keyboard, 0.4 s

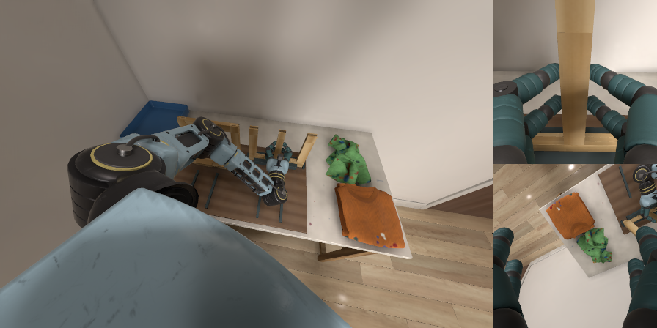R 355 45 99, 0 100 0, -76 0 65, 112, tips 19 -66 131, 19 66 131, -19 66 131, -19 -66 131. L 136 533 444, 17 0 98, 98 0 -17, 20, tips 19 18 129, 19 -19 130, -19 -19 130, -19 18 130. Base. Head 41 56. Camera 660, 0 83 56, 100 0 0

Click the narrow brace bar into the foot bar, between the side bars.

R> w1 L> a4 s13 k1 z29 thumb 0 20 3 index 0 -23 3 middle 0 -23 3 ring 0 22 4
